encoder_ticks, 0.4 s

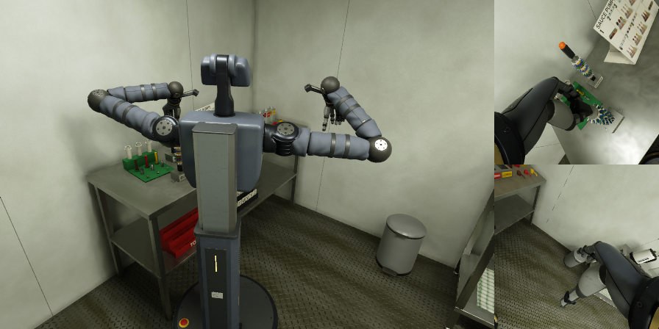R joints 114 99 -69 134 -96 107 -123, 331 -430 1178, 0 0 -100, 87 -50 0, 96, tips 15 -12 123, 21 106 124, 4 106 125, -13 107 122, -28 104 102. L joints 142 72 -121 137 77 -96 93, 410 318 1115, -1 0 -100, -83 -56 0, 20, tips 15 -29 124, 23 -64 126, 6 -64 125, -10 -40 59, -21 -40 54. Torso joints 703. Base. Camera -953 -187 1613, 88 9 -46, 11 -99 2
3340,3174,1259,3571,958,3266,652,96,15,-12,123,21,106,124,4,106,125,-13,107,122,-28,104,102,3659,2869,673,3607,2922,961,3103,20,15,-29,124,23,-64,126,6,-64,125,-10,-40,59,-21,-40,54,703,0,0,2048

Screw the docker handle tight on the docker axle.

3340,3173,1259,3571,957,3266,652,96,15,-12,123,21,106,124,4,106,125,-13,107,122,-28,104,102,3636,3063,727,3556,3043,1194,2411,5,17,-51,117,22,-50,121,6,-53,120,-10,-41,56,-21,-41,51,703,0,0,2048
